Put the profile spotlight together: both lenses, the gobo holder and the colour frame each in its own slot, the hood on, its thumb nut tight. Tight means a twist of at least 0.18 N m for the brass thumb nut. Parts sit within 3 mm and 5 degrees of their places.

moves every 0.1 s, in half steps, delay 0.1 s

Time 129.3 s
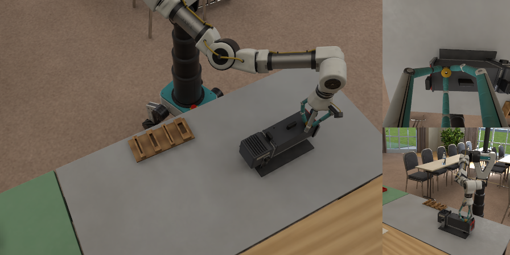C558 R605785430500600501400500498026t500481699i517510699m483508700e524729471

Rm497503500
Ri502501500
R500496503500492500500
R500496503500456500500e497486487
R500496503500414500500
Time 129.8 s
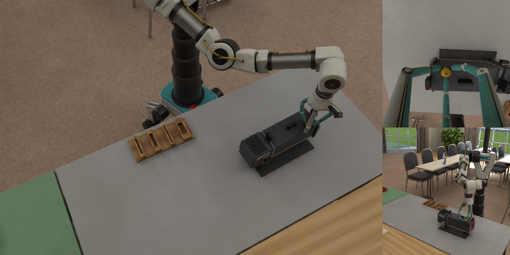C558 R605785430500600501400500495033t500477699i520511699m480511700e524729470

R498496504499382498500
R498498504499368498500
R500496506500362500500
R498496504500362500500e492476478
R500496503502362499500
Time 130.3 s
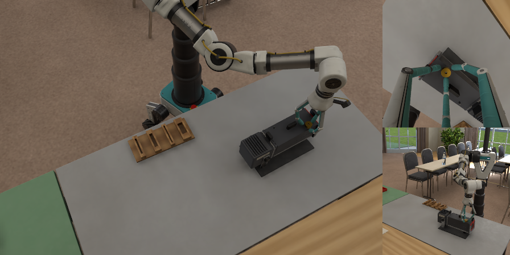C558 R605785430500600500438500421033t500477699i520511699m480512700e521726466

R498498504502362499500
R498496504502362499500
R498496504500362500500
R500496503500362500500
R500498503500362500500e495476486
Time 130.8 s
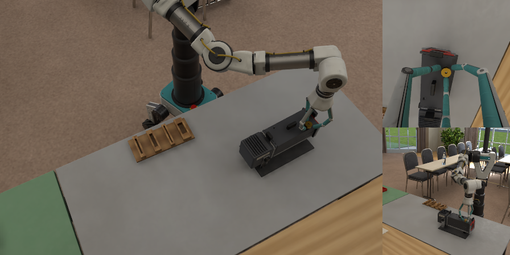C558 R605785430500600500533500406033t500477699i520511699m480512700e519723462

R500498503502362499500
R498496504502362499500
R497498503500362500500
R498496504500362500500
R500496503500362500500
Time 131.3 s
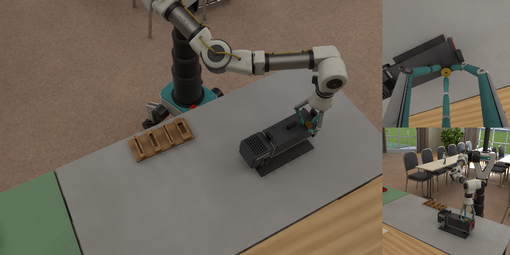C558 R605785429500600500597500477033t500477699i518513699m480512700e517719459

R498498507500362500500i504496501
R495502510500360500500i510492502e496482490
R495500507499360498500
R498496501500362500500i501500500
R500498503500362500500
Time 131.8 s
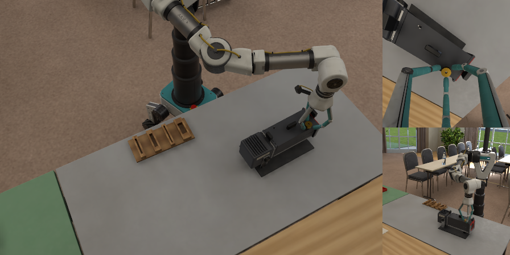C558 R605785430500600500572500569034t500477699i521511700m480512700e516716457

R500496503500362500500
R500496503499362498500
R498498504500362500500
R498498504500362500500e500482497
R498496504500362500500
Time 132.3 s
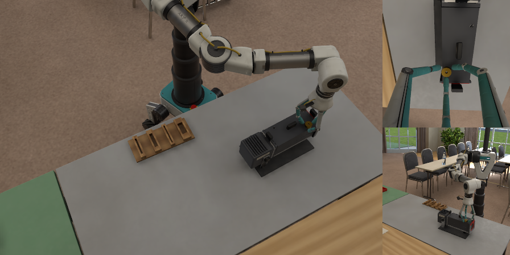C558 R605785430500600500481500598034t500477699i520512700m479511700e516713456

R498498504502362499500t500502500i497499500m505501500
R495500507500360500500t500505500i495497500m509506500
R492504509500366500500m509511502
R498498504499404498500t500505500i495497500m501502500
R500498503500456500500t500505500i495497500
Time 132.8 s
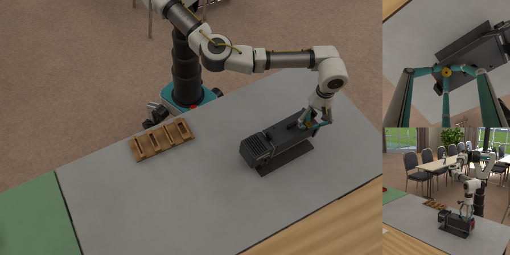C558 R605785430500600501408500539024t500481699i516509700m484509700e516711455

R500496503500526500500t500502499i496497498m505497498
R500496506500582500500t500508497i489492495m514492495e504502505
R498498504500620500500t500512495i484490492m519488493
R500496503498634501500i483492493m516488494
R500496503498638501500m514488494
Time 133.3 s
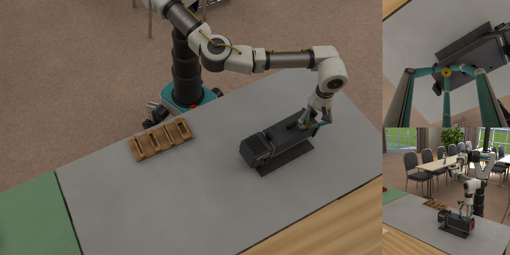C558 R605785430500600501427499568021t500483699i515508699m487510699e516712455

R500496503498638501500
R500496503500640500500t500512496i482492493m515487493e505508506
R500498503498640501500t500514495i479491492m514483492
R500498503500640503500t500516495i477490491m515481492
R500496503498640501500t500517494i476489490m517480491
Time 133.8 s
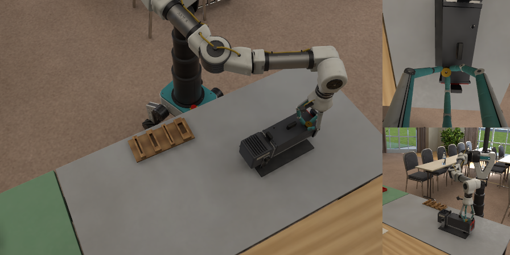C558 R605785430500600501518499598020t500483699i514508699m488510699e516714456

R498496501498640501500i477489491
R498496501498640501500
R498498501498638501500e508508509
R498498501500638500500
R498496501500638500500i478489491m517480491
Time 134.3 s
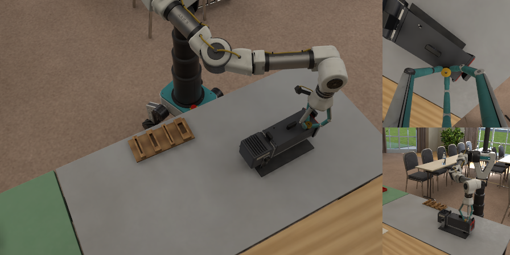C558 R605785430500600500593500537019t500483699i514508699m488509699e517718458

R498496501500640500500
R497498503501640502500
R497498503500640503500
R498498504500640503500t500514496i481491493m512481493e515510517
R498498504500640503500t500516495i480489492m515480492
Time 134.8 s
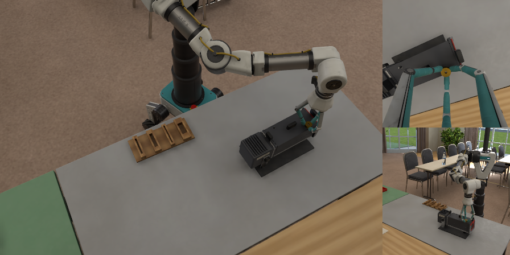C558 R605785430500600501581500442019t500483699i513508699m487509699e518721460

R498498504498640501500t500515495i483491493m514482492
R495498504498640501500t500518494i482489492m518482491
R497498505498638501500i482488492m519482491
R497498505498638501500i482487492e513512518
R497498505501638502500
